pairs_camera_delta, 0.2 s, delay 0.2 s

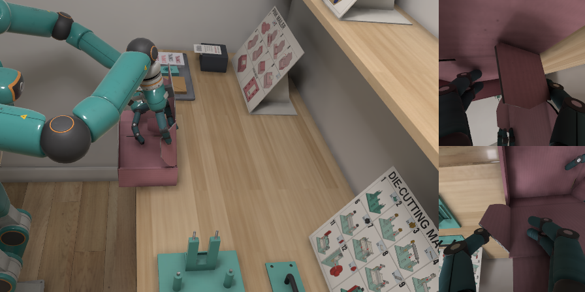R -141 -44 1172, 18 74 65, -14 -63 76, 56, tips 0 -39 146, 12 35 147, -12 34 147. L -200 -44 1413, 44 88 -19, 88 -38 28, 101, tips 0 60 145, 12 -58 146, -12 -57 147. Base. Camera 1723, 13 -78 -62

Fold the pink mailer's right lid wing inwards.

R: position x=-15 y=-20 z=+24 rotation rx=-0.2 ry=+1.2 rz=+0.9 grip=-17 thumb thumb_x=+0 thumb_y=+11 thumb_z=-2 index index_x=+0 index_y=-8 index_z=-1 middle middle_x=+0 middle_y=-8 middle_z=-1 | L: position x=-1 y=+8 z=+8 rotation rx=+1.3 ry=+0.7 rz=-0.7 grip=-1 thumb thumb_x=+0 thumb_y=-1 thumb_z=+1 index index_x=+0 index_y=+0 index_z=+1 middle middle_x=+0 middle_y=+0 middle_z=+0 | base forward=+0 left=+0 turn_left=+0.0
